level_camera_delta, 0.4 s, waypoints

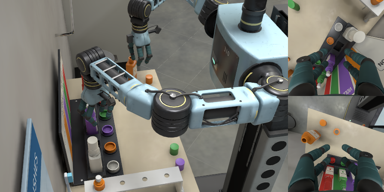R -15 791 1132, 0 100 0, 47 0 -88, 28, tips 19 -22 131, 19 22 131, -19 22 131, -19 -22 131. L -151 787 803, 0 100 0, -73 0 -68, 39, tips 19 28 131, 19 -28 132, -19 -28 131, -19 28 131. Base. Camera 1789, 0 66 75, 100 0 0

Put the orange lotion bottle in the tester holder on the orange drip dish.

R499499504500494500502t500498500i500503500m500503500r500497500 L501500491500500500489t500494500i500506500m500506500r500495500 B500500500
